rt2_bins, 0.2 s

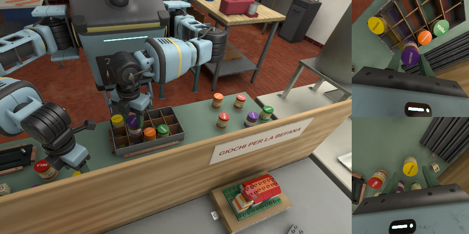R 560 -244 100, 0 0 -100, 72 70 0, 61. L 460 -51 145, 0 0 -100, 71 71 0, 44. Base. Camera 917 -95 631, -64 28 -72, 35 94 6

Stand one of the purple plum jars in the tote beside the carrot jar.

0 128 127 126 128 128 128 115 128 128 126 128 128 128 162 128 128 128
